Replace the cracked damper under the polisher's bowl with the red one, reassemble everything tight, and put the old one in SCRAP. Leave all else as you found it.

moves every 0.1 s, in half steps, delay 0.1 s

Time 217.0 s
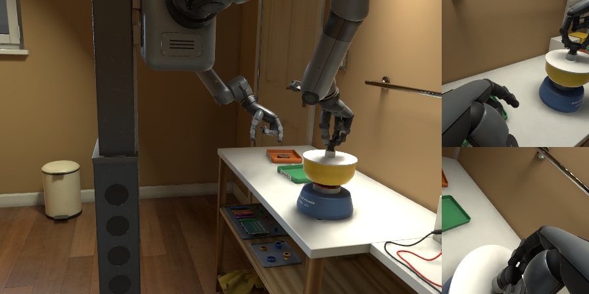C514 R580567534499600501587500550024t515525623i525566624m506565624r487542557e559460451 L538581590496584447401491493053t517501624i528407625m506456575r487460567e452489650

R497502501498606499500e520536567
R497502501498592499500
R497502501498572499500
R497502501500540500500 L499500497
Re501500516
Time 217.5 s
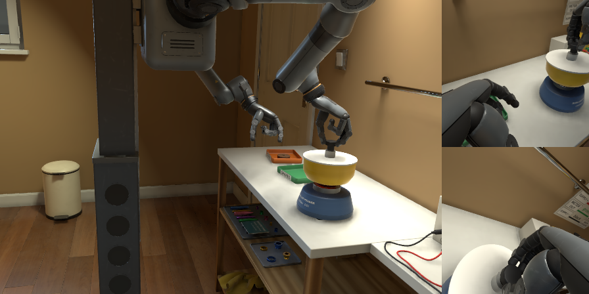C514 R580567533500600501595500468024t517525623i525567625m506565624r486543556e563470464 L538581590496584446401491493053t517501624i528407625m506456575r487460567e452489650

R499502502
hold
Rt502519495i499489497m500494498
Rt501506499i500496499m500498499
Rt500499500i500501500m500501500
R501502503499494502500t500499500i500501500m500501500
R501500503499486502500t500498500i500502500m500502500
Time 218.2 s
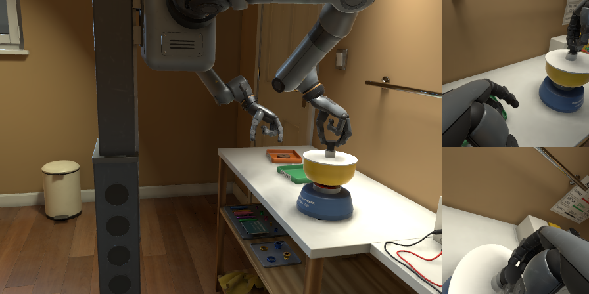C514 R580567533500600501595500468026t517524623i525568625m506566624r486543556e563469465 L538581590496584446401491493053t517501624i528407625m506456575r487460567e452489650

R499500502500472500500t500498500i500502500m500502500
R499500502501456498500t500496500i500504500m500506500r500499502
R502498501501436498500t500497500m500506500r500499505e492474458
R503498499500416500500t500499500m500505500r500499505
R500498500500402500500m500502500r500499505 L500500500
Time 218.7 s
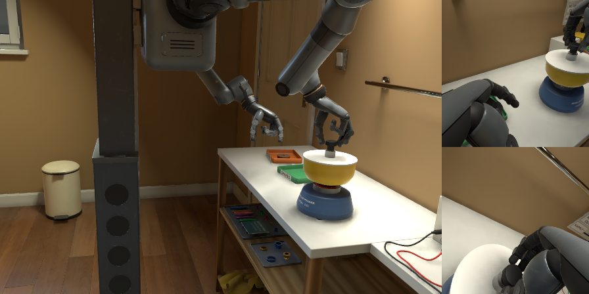C514 R580568534500600500600500501035t517520623i526572625m506572624r487542558e562466460 L538581590496584446401491493053t517501624i528407625m506456575r487460567e452489650

R498500499500394500500r500499505
R500500500500390500500m500499500r500499505
R502500501500388500500
R502498501502388501500
R502498501502390501500
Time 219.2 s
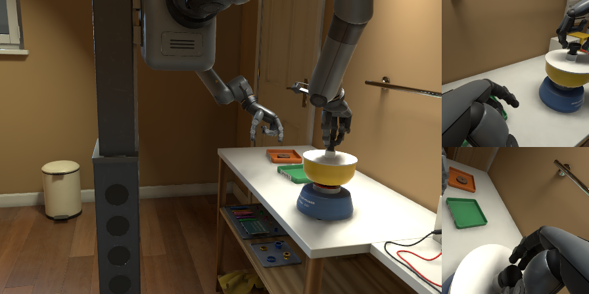C514 R580568534501600499554500584036t517520623i526573625m506573624r487541566e558461446 L538581590496584447401491493053t517501624i528407625m506456575r487460567e452489650

R502498501500392500500
R502498501500390500500e518512551
R502498501499390502500
R500500500499392502500
R501498503500390500500
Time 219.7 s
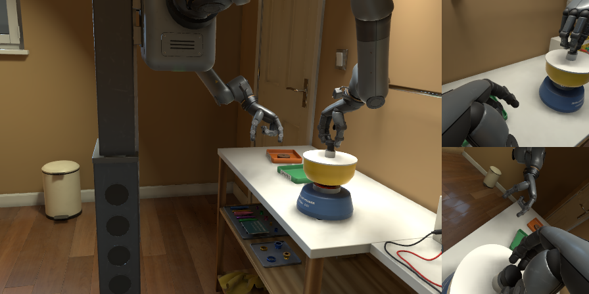C514 R580567534501600500455500589036t517520623i526573625m506573624r487541566e561462456 L538581590496584447401491493053t517501624i528407625m506456575r487460567e452489650

R501498503500390500500e512536586
R499498504498390499500e506542579
R499500502497390501500
R499500502497390501500
R498500503498390499500
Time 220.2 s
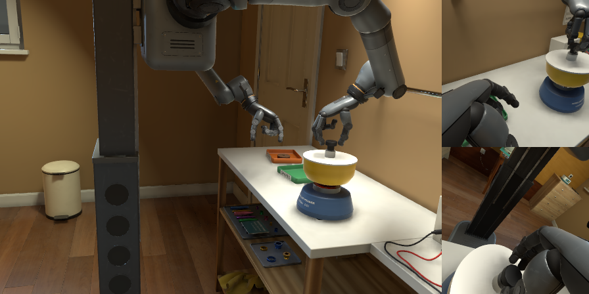C514 R580567533500600501400500506036t517520623i526573625m506573624r487541566e563471478 L538581590496584447401491493053t517501624i528407625m506456575r487460567e452489650

R499498504498390499500e486498566 Le500500500
R501498503498390499500
R499498502498390499500
R499498502498394499500
R498498503500408500500
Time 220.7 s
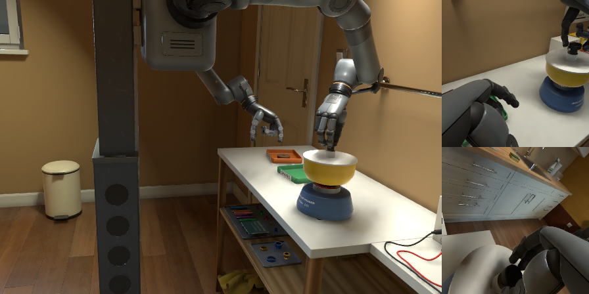C514 R580567533500600500452500412036t517520623i526573625m506573624r487541566e560467496 L538581590496584446401491493053t517501624i528407625m506456575r487460567e452489650

R499498502500426500500
R500500500500458500500
hold
R500500500
hold
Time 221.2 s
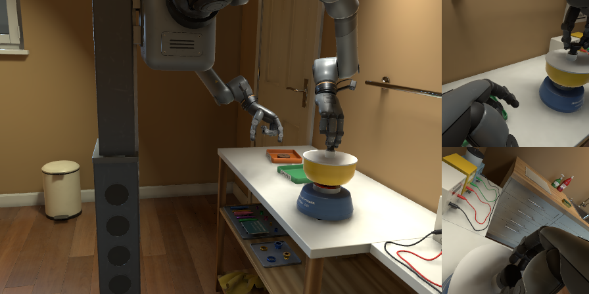C514 R580567533500600500496500400036t517520623i526573625m506573624r487541566e559462498 L538581590496584446401491493053t517501624i528407625m506456575r487460567e452489650

Rt500502500i500497500m500498500
Rt500504500i499495500m500495500
R499500502501502498500t500504500i499495500
R500500500501506498500t500504500i499495500m500495500
R500500500500510500500t500503500i500499500m500495500
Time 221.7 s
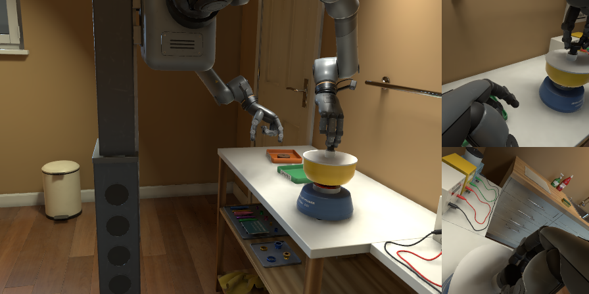C514 R580567534500600500495500400029t517523623i526570625m506569624r487541566e559462498 L538581590496584446401491493053t517501624i528407625m506456575r487460567e452489650

R500500500500522500500t500499500m500495500
R500502500500538500500t501505499i500496499m500498499
R500502500500560500500t502514497i499491498m500495498r500500498
R501502503500580500500t502520495i499489497m500493496r500500497e507532483
R502500501502596501500t502518495
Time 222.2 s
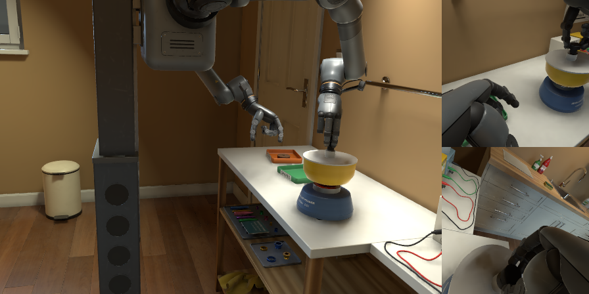C514 R580567534501600500465500406026t517524623i525568625m506566625r487541566e560466496 L538581590496584446401491493053t517501624i528407625m506456575r487460567e452489650

R500500500502604501500t502520495i499488497m500491497r500500497
R500500500502608501500t503521493i499487496m500490496r500500497
R500500500502610501500t503523493
R500500500502610501500r500500497e512500423
R500500500502610501500i499487496
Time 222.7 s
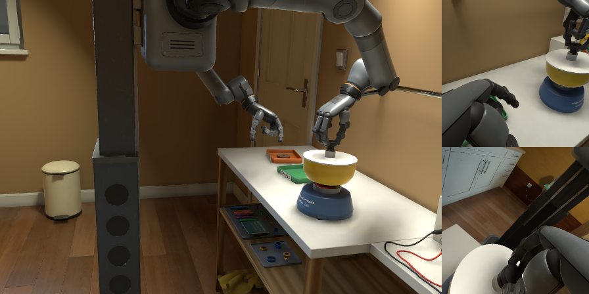C514 R580567534501600500403500477024t516526623i525568625m506566624r487541561e563474483 L538581590496584446401491493053t517501624i528407625m506456575r487460567e452489650

R499500502500610500500
R499500502502610501500r500501498
R499500502503608499500
R499500502503608499500
R499500502502610501500r500501498
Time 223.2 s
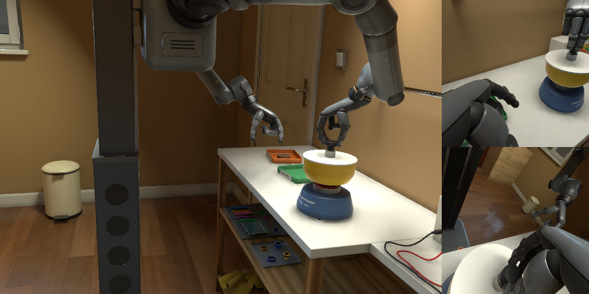C514 R580568534501600500432501573024t516526623i525567624m506566624r487542558e562470458 L538581590496584447401491493053t517501624i528407625m506456575r487460567e452489650

R499500502502612501500
R501500503502610501500 L499500502
R499500504503608499500
R499498504501608498500e504448537
R501498506501610498500e508478534
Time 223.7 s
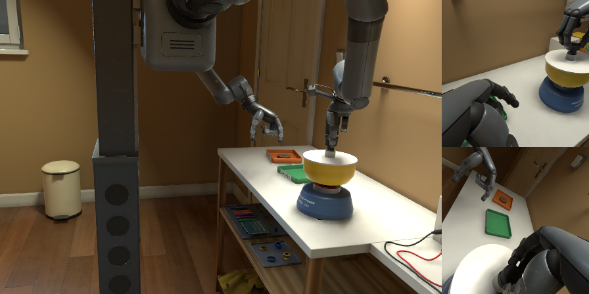C514 R580568534500600500530500595024t516525623i525567624m506566624r486543556e558460447 L538581590496584447401491493053t517501624i528407625m506456575r487460567e452489650

R501500506499610497500e511526512
R501500503498610499500
R500500500499608502500
R499500502498606499500
R499500502498592499500e514534565
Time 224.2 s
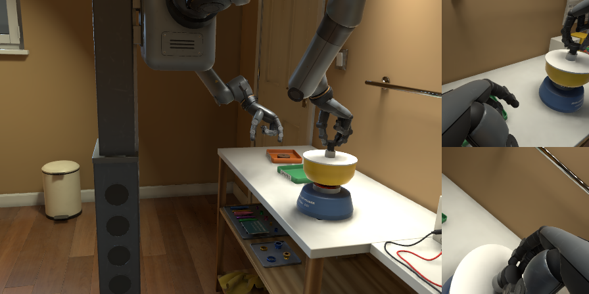C514 R580568534499600501598501522024t516525623i525567624m506566624r486543556e561464456 L538581590496584447401491493053t517501624i528407625m506456575r487460567e452489650

R499500502498572499500
R499500502498542499500 L499498497
Rt505523493
hold
hold
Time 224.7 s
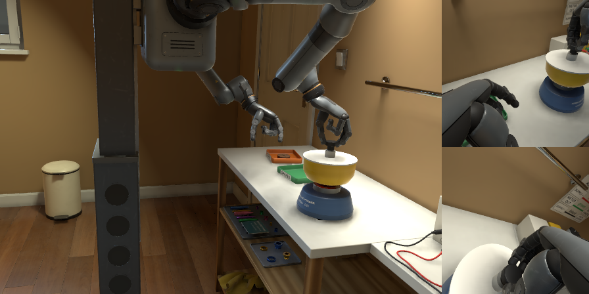C514 R580568534500600500594500467024t516526623i525567624m506566624r486543556e563470466 L538581590496584446401491493053t517501624i528407625m506456575r487460567e452489650

hold
hold
R501500503
R502500504 L499500502
hold
hold
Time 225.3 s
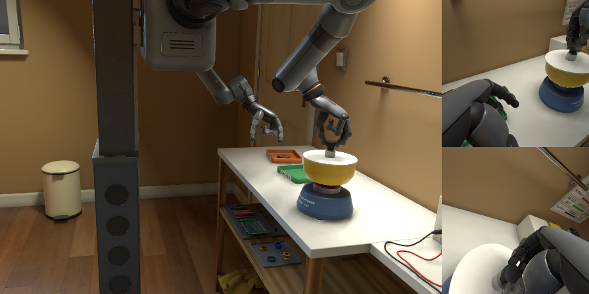C514 R580568534500600500595500468024t517526623i525568624m506566624r486543556e563470466 L538581590496584446401491493053t517501624i528407625m506456575r487460567e452489650

hold
Rt502512497i499493498m500495498
R502500504501498498500t501500500i500500501m500499500
R502500504501494498500t500499500i500501500m500501500
R501500503500488500500t500499500i500502500m500502500
R501500503500474500500t500499500i500502500m500502500
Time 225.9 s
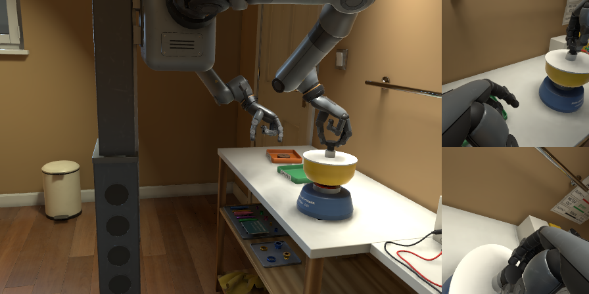C514 R580568534500600500595500469027t517524623i525569625m506566624r486543556e563470466 L538581590496584447401491493053t517501624i528407625m506456575r487460567e452489650

R502500501500458500500t500498500i500503500m500503500e496478473
R502498501500436500500t500496500m500503500
R500498500500416500500e487472448
R499500497500402500500t500498500 L501500498
R499500497500394500500m500501500r500499504e478488426
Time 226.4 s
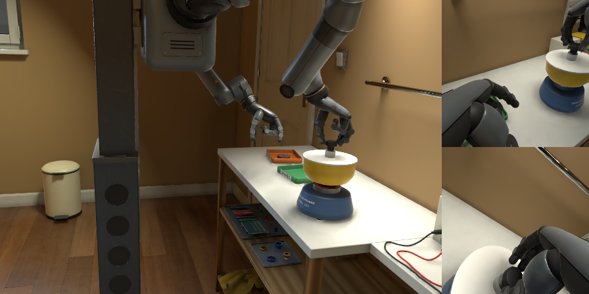C514 R580567535500600500598500518035t517520623i526572625m506571624r486543556e561464457 L538581591496584446401491493053t517501624i528407625m506456575r487460567e452489650

R501500498500390500500t500501500m500501500r500499505 L501500498
R503500499500390500500i500501500m500501500r500499505
R503498499502390501500m500501500r500499506
R502500501502390501500r500499505
R501498503500390500500e513504533 L499500502
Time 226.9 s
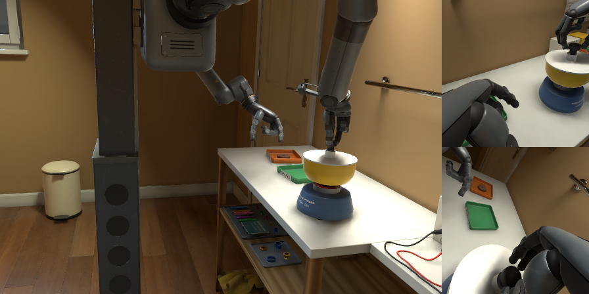C514 R580568534501600500526500597036t517520623i526573625m506572624r487541563e558460448 L538581590496584447401491493053t517501624i528407625m506456575r487460567e452489650

R502500501499390502500r500500502
R501502498499392502500
R502500501499390502500
R501498503499390502500
R498498503500390500500
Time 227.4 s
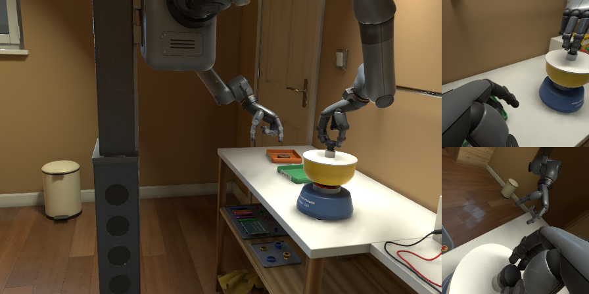C514 R580568534501600500438500578036t517520623i526573625m506573624r487541566e562464460 L538581590496584447401491493053t517501624i528407625m506456575r487460567e452489650

R498500503498392499500e505536588
R501498503498390499500
R499498502497390501500
R499498502498390499500
R499500502498390499500e489506563
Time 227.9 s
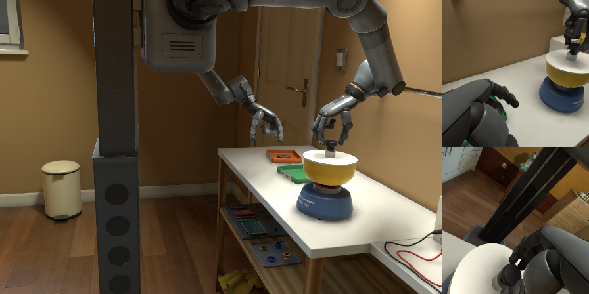C514 R580567534500600501401500486036t517520623i526573625m506573624r487541566e563471483 L538581590496584446401491493053t517501624i528407625m506456575r487460567e452489650

R499500504498390499500
R498500503498390499500
R499500502498394499500
R499500502498408499500
R499500502498426499500
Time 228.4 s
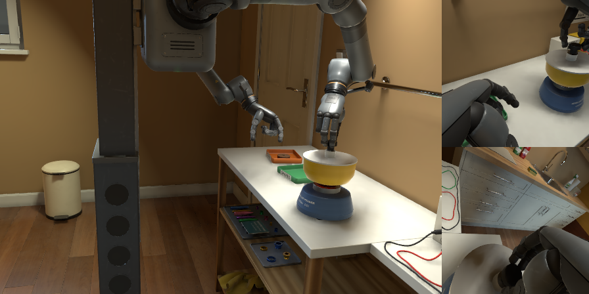C514 R581567534500600500461500408036t517520623i526573625m506573624r487541566e560467496 L538581590496584446401491493053t517501624i528407625m506456575r487460567e452489650

R500498500500458500500
hold
R500500500
hold
hold
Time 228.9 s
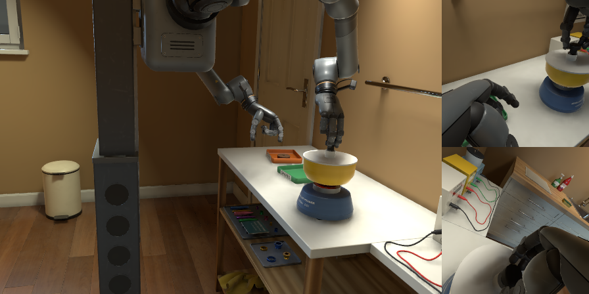C514 R581567534500600500495500400036t517520623i526573625m506573624r487541566e558462498 L538581590496584446401491493053t517501624i528407625m506456575r487460567e452489650

hold
R498500499
R498500496
hold
hold
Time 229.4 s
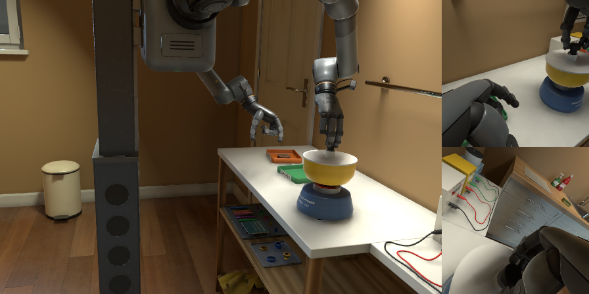C514 R580567534500600500495500400036t517520623i526573625m506573624r487541566e559462498 L538581590496584446401491493053t517501624i528407625m506456575r487460567e452489650

hold
Rt500502500i500497500m500498500
Rt500505500i499495500m500496500
R500500500500504500500i499495500m500496500
R500500500500510500500t500504500i499495500m500496500
R500502500500522500500t500499500i500499500m500496500
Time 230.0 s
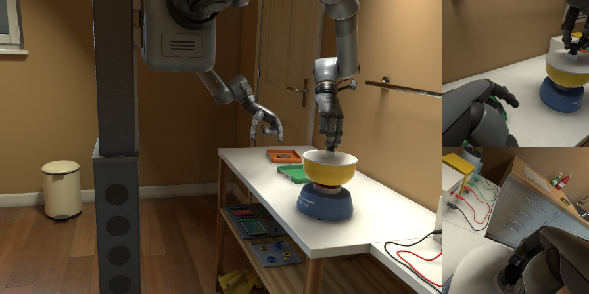C514 R580567534500600500491500400028t517524623i526569625m506569624r487541566e559463498 L538581590496584446401491493053t517501624i528407625m506456575r487460567e452489650

R500502500500538500500m500496500
R499502502500560500500t501505499i500496499m500499499e503522495
R499500502500578500500t501515497i499491498m500496498r500500498
R499500502502594501500t502520495i499488497m500492497r500500497
R500500500502606501500t502517496i499489497
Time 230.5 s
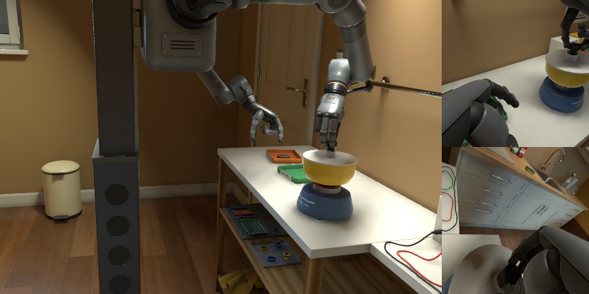C514 R580567534501600500435500424025t517526623i525568625m506567624r487541565e560470494 L538581590496584446401491493053t517501624i528407625m506456575r487460567e452489650

R500500500502610501500t502517496r500500497
R500500500502610501500t502519495i499487497m500492497r500500497 L498500499
R500500500500610500500t502522493i499486496m500491496
R499500502500610500500t502520494i499487496m500492497r500500497e507492412
R499500502503610499500t502518495i499489497m500493498
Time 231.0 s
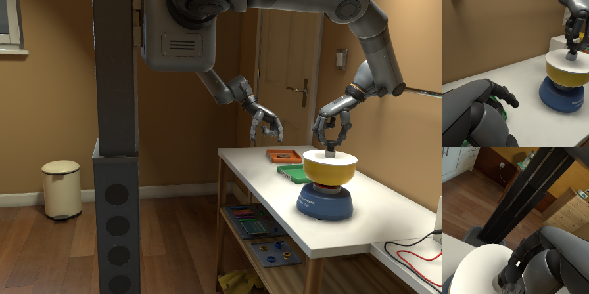C514 R580568534500600499402501519024t516526623i525567625m506566624r487541560e563473474 L538581590496584447401491493053t517501624i528407625m506456575r487460567e452489650

R499500502503610499500t502516496i499490497m500495498r500501497
R499500502502610501500t503519495i499489497m500494498
R499500502502610501500t503521494i499488497m500492497r500501498
R499500502502610501500t503524493i499487497m500491497r500501499e480470430
R499500502501608498500r500501499
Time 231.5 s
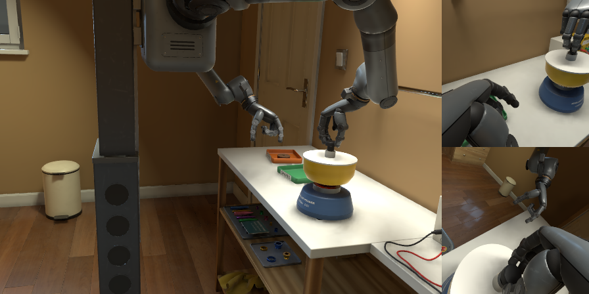C514 R580568534500600500468500595024t516525623i525567625m506565624r487542557e560467450 L538581590496584447401491493053t517501624i528407625m506456575r487460567e452489650

R499500502501610498500i499487496
R499500504503610499500
R499500504502610501500
R501498506501610498500e507480532
R501500506499610497500e509538508
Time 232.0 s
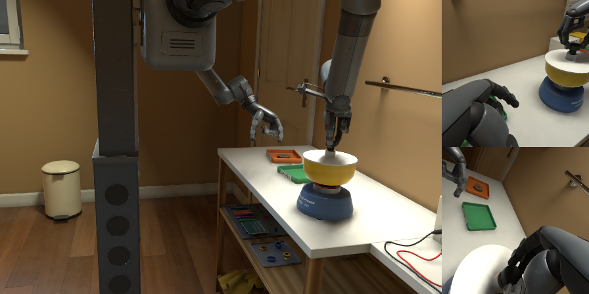C514 R580568534499600501558499581024t514525623i525566625m506565624r486543557e558457450 L538581590496584447401491493053t517501624i528407625m506456575r487460567e452489650

R499500502498608499500t506525492e512562511
R500500500497608501500
R499500502498606499500
R498500503498592499500e516536562
R499500502498572499500
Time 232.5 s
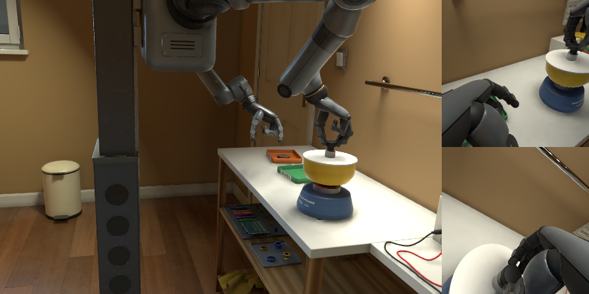C514 R580568534500600501600500493024t516526623i525567625m506566624r486543557e562469457 L538581590496584447401491493053t517501624i528407625m506456575r487460567e452489650

R499500502498540499500 L499500497
R499500502498514499500t504520494i499488496m500493497
Rt503517495i499488497m500494497
Rt503515496i499489497m500494498
hold
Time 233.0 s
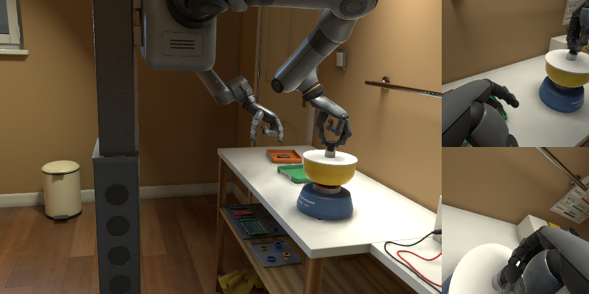C514 R580568534500600499595500468025t517526623i525568625m506566624r486543557e563473464 L538581590496584446401491493053t517501624i528407625m506456575r487460567e452489650

hold
R502500501
R502500504 L499500502
hold
Rt502519495i499488497
Rt502521494i499487497m500492497
Rt503523493i499486496m500491496
Rt502512497i499493498m500495498
